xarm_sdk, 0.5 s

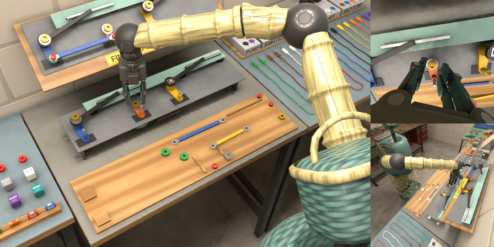R 846 -81 141, 0 -1 -100, -49 -87 1, 34. Camera -17 416 1120, 51 -42 -75, -61 -79 3
arm.set_servo_cartesian([845.5, -81.1, 141.5, 179.5, -0.3, -29.7])
arm.set_gripper_position(262)

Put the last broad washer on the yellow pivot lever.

arm.set_servo_cartesian([775.8, -123.0, 164.6, 179.5, -0.9, -40.4])
arm.set_gripper_position(338)
